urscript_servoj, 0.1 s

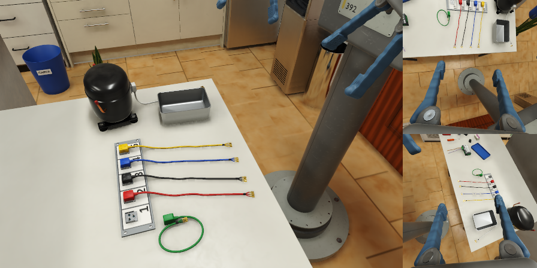R joints 75 51 -46 141 -127 100 -21, 419 -92 354, 44 52 -73, 89 -34 30, 124. L joints 79 57 -43 139 -124 122 16, 383 179 342, 32 -29 -90, -41 -90 14, 124. Camera 828 480 623, -31 -63 -71, -90 44 1
servoj([1.3157, 0.8933, -0.8021, 2.4569, -2.2253, 1.7483, -0.3591]) # right
rq_move(0) # right
servoj([1.3800, 0.9940, -0.7560, 2.4338, -2.1636, 2.1377, 0.2792]) # left
rq_move(0) # left

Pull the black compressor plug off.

rq_move(82) # left
